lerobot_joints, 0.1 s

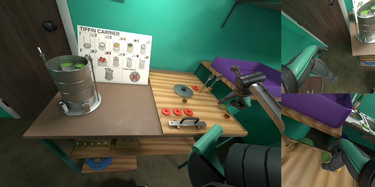R joints 137 135 -103 110 36 -98 97, 202 -720 49, 24 -9 -97, -57 -82 -7, 36, tips 15 11 125, 15 82 126, 6 44 74, -10 40 66, -21 39 60. L joints 105 72 -53 127 82 -97 51, 458 244 246, 0 0 -100, -100 0 0, 96, tips 15 12 123, 21 -106 124, 4 -106 125, -13 -107 122, -28 -104 102. Torso joints 149. Base. Head -35 29. Camera 185 -52 394, 57 -50 -65, -56 -82 14
{"right_j1.pos": 137.4, "right_j2.pos": 134.9, "right_j3.pos": -102.9, "right_j4.pos": 109.8, "right_j5.pos": 36.3, "right_j6.pos": -98.5, "right_j7.pos": 96.6, "right_grip.pos": 38, "right_thumb_x.pos": 15.0, "right_thumb_y.pos": 11.5, "right_thumb_z.pos": 124.6, "right_index_x.pos": 14.8, "right_index_y.pos": 81.6, "right_index_z.pos": 125.8, "right_middle_x.pos": 6.1, "right_middle_y.pos": 43.6, "right_middle_z.pos": 74.4, "right_ring_x.pos": -10.1, "right_ring_y.pos": 39.8, "right_ring_z.pos": 66.5, "right_little_x.pos": -21.1, "right_little_y.pos": 39.0, "right_little_z.pos": 59.7, "left_j1.pos": 104.7, "left_j2.pos": 72.2, "left_j3.pos": -53.2, "left_j4.pos": 126.9, "left_j5.pos": 82.3, "left_j6.pos": -97.3, "left_j7.pos": 50.7, "left_grip.pos": 100, "left_thumb_x.pos": 15.1, "left_thumb_y.pos": 12.0, "left_thumb_z.pos": 123.1, "left_index_x.pos": 21.1, "left_index_y.pos": -105.7, "left_index_z.pos": 124.2, "left_middle_x.pos": 4.0, "left_middle_y.pos": -106.2, "left_middle_z.pos": 125.3, "left_ring_x.pos": -12.5, "left_ring_y.pos": -106.9, "left_ring_z.pos": 121.5, "left_little_x.pos": -28.1, "left_little_y.pos": -104.4, "left_little_z.pos": 102.2, "t1.pos": 149.1, "forward.pos": 0.0, "left.pos": 0.0, "turn_left.pos": 0.0, "pan.pos": -35.1, "tilt.pos": 29.4}

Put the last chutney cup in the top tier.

{"right_j1.pos": 137.2, "right_j2.pos": 135.6, "right_j3.pos": -104.7, "right_j4.pos": 109.7, "right_j5.pos": 35.8, "right_j6.pos": -96.6, "right_j7.pos": 97.6, "right_grip.pos": 37, "right_thumb_x.pos": 15.1, "right_thumb_y.pos": 11.6, "right_thumb_z.pos": 124.6, "right_index_x.pos": 14.8, "right_index_y.pos": 81.7, "right_index_z.pos": 125.9, "right_middle_x.pos": 6.1, "right_middle_y.pos": 43.6, "right_middle_z.pos": 74.5, "right_ring_x.pos": -10.2, "right_ring_y.pos": 39.9, "right_ring_z.pos": 66.5, "right_little_x.pos": -20.9, "right_little_y.pos": 38.9, "right_little_z.pos": 59.6, "left_j1.pos": 104.7, "left_j2.pos": 72.3, "left_j3.pos": -53.2, "left_j4.pos": 126.9, "left_j5.pos": 82.3, "left_j6.pos": -97.3, "left_j7.pos": 50.6, "left_grip.pos": 100, "left_thumb_x.pos": 15.1, "left_thumb_y.pos": 12.0, "left_thumb_z.pos": 123.1, "left_index_x.pos": 21.1, "left_index_y.pos": -105.7, "left_index_z.pos": 124.2, "left_middle_x.pos": 4.0, "left_middle_y.pos": -106.2, "left_middle_z.pos": 125.3, "left_ring_x.pos": -12.5, "left_ring_y.pos": -106.9, "left_ring_z.pos": 121.5, "left_little_x.pos": -28.1, "left_little_y.pos": -104.4, "left_little_z.pos": 102.2, "t1.pos": 149.2, "forward.pos": 0.0, "left.pos": 0.0, "turn_left.pos": 0.0, "pan.pos": -35.0, "tilt.pos": 29.4}
